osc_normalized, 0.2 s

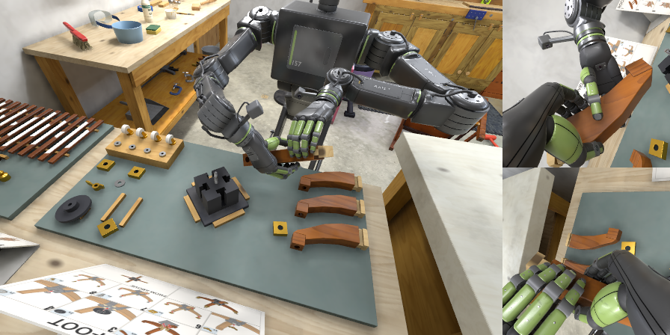R 506 73 981, -76 58 -29, 60 45 -66, 34, tips 15 24 124, 21 73 126, 4 73 125, -13 70 122, -28 69 109. L 503 93 996, 61 18 -77, -76 44 -49, 45, tips 17 -15 124, 22 -75 125, 4 -75 125, -13 -75 122, -29 -75 109. Base. Camera 965 128 1385, -66 -23 -72, -40 91 7

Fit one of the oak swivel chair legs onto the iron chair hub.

[0.000, 0.000, 0.000, 0.000, 0.000, 0.000, 0.70, 0.010, 0.119, -0.043, 0.000, -0.074, -0.018, 0.000, -0.043, -0.018, -0.001, -0.025, -0.005, -0.001, 0.016, -0.002, 0.000, 0.000, 0.000, 0.000, 0.000, 0.000, 0.36, -0.006, 0.031, 0.037, 0.001, -0.019, 0.009, -0.002, -0.011, 0.006, 0.000, 0.000, 0.000, 0.000, 0.000, 0.000, 0.000, 0.000, 0.000]
